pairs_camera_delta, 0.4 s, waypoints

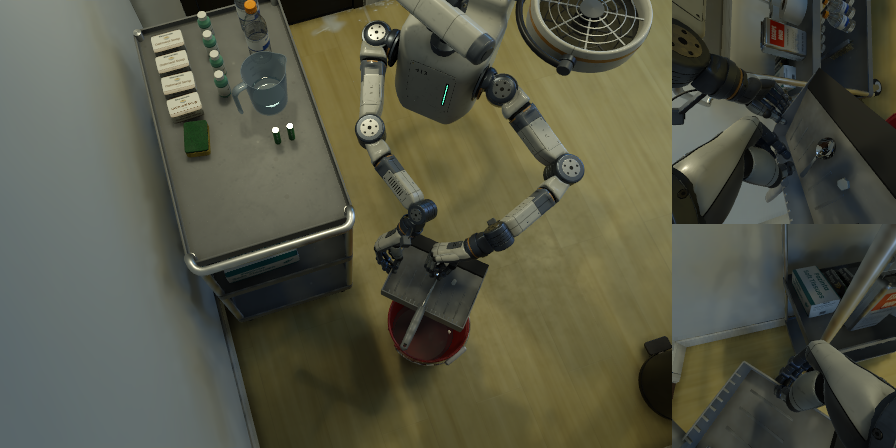R 155 128 1686, 15 82 55, -91 -9 40, 0, tips 15 38 124, 20 52 124, 4 52 125, -12 50 121, -28 51 109. L 275 140 1637, -24 80 55, 91 38 -16, 0, tips 15 -37 124, 16 -56 125, 6 -44 74, -10 -40 66, -21 -39 60. Camera 2300, -2 -36 -93

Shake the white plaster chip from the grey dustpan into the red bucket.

R: position x=+1 y=+12 z=+33 rotation rx=-0.3 ry=+0.5 rz=-0.3 thumb thumb_x=+0 thumb_y=+32 thumb_z=-16 index index_x=+1 index_y=-8 index_z=-3 middle middle_x=+1 middle_y=-9 middle_z=-4 ring ring_x=+0 ring_y=-6 ring_z=-4 little little_x=+0 little_y=+0 little_z=+0 | L: position x=+1 y=+13 z=+33 rotation rx=-0.1 ry=-0.1 rz=-0.1 grip=+1 index index_x=+0 index_y=+0 index_z=+0 middle middle_x=+0 middle_y=+0 middle_z=+0 ring ring_x=+0 ring_y=+0 ring_z=+0 little little_x=+0 little_y=+0 little_z=+0
